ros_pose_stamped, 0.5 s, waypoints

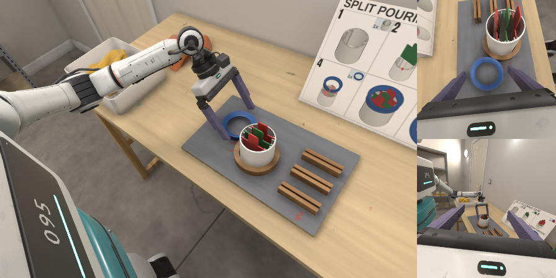R 374 -272 1163, 31 95 -7, 95 -31 1, 128. L 540 219 848, 15 -48 -86, -95 -30 0, 124. Base. Camera 243 -159 1424, 27 53 -80, 80 -59 -12
right_pose: {position: {x: 0.3741, y: -0.2723, z: 1.1628}, orientation: {x: -0.590, y: -0.432, z: -0.553, w: 0.399}}
right_gripper: {position: 0.1280}
left_pose: {position: {x: 0.5399, y: 0.2190, z: 0.8480}, orientation: {x: 0.779, y: -0.570, z: 0.208, w: 0.155}}
left_gripper: {position: 0.1240}
base: {forward: 0.0000, left: 0.0000, turn_left: 0.000}

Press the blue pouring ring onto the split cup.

right_pose: {position: {x: 0.3743, y: -0.2719, z: 1.1629}, orientation: {x: -0.590, y: -0.432, z: -0.553, w: 0.400}}
left_pose: {position: {x: 0.5399, y: 0.2190, z: 0.8320}, orientation: {x: 0.779, y: -0.570, z: 0.210, w: 0.154}}
left_gripper: {position: 0.1140}
base: {forward: -0.0002, left: 0.0001, turn_left: 0.000}
